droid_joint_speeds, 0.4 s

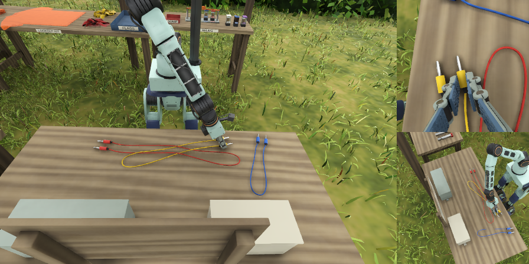R joints 15 48 39 117 -6 23 -84, 407 245 25, -11 42 -90, 97 24 -1, 14. Torso joints 396. Base. Camera 985 44 697, -69 10 -71, 8 99 6

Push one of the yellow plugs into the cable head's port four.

[0.08, -0.11, 0.05, 0.05, 0.06, 0.03, 0.04, 1.00, 0.000, 0.000, 0.000, 0.000]
